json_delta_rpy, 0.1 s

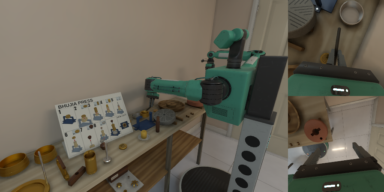R 403 -565 310, 0 0 -100, 0 -100 0, 110. L 664 43 61, -14 41 -90, 97 25 -4, 11. Base. Camera -178 966 550, 68 -67 -30, -70 -71 0

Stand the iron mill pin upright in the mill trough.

{"left": {"position": {"x": -7.8, "y": -19.6, "z": 13.3}, "rotation": {"roll": -6.0, "pitch": 1.2, "yaw": -3.2}, "grip": 0.00}}
